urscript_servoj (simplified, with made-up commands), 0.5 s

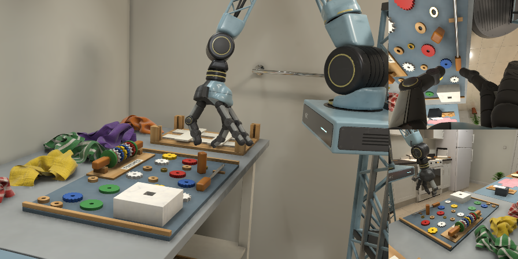R joints 56 26 48 142 -16 18 -150, 471 -30 921, 9 23 -97, -89 45 2, 32, tips 0 -31 175, 30 122 159, 0 25 177, -30 121 160. Torso joints 508. Camera 495 1294 1243, 1 -98 -22, -100 -2 4
servoj([0.9820, 0.4518, 0.8341, 2.4737, -0.2713, 0.3173, -2.6235])
rq_move(201)
set_thumb([0.000, -0.031, 0.175])
set_index([0.030, 0.122, 0.159])
set_middle([0.000, 0.025, 0.177])
set_ring([-0.030, 0.121, 0.160])
set_torso([0.508])

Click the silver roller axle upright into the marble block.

servoj([0.8127, 0.5269, 0.7232, 2.5031, -0.3745, 0.1893, -2.5968])
rq_move(192)
set_thumb([0.000, -0.032, 0.176])
set_index([0.030, 0.126, 0.156])
set_middle([0.000, 0.030, 0.179])
set_ring([-0.030, 0.125, 0.157])
